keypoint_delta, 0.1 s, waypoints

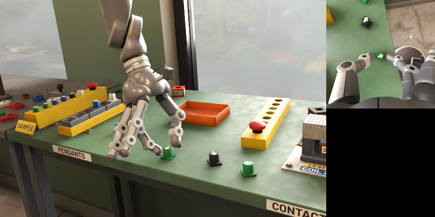R -28 332 730, 26 89 -38, -76 -6 -65, 32, tips 0 -29 176, 30 125 157, 0 26 178, -30 124 157. Base. Camera 371, -3 32 95, 100 10 0

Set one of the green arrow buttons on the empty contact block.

R501505499504500503497499497t500500500i500499501m500501500r500499500 B500500500
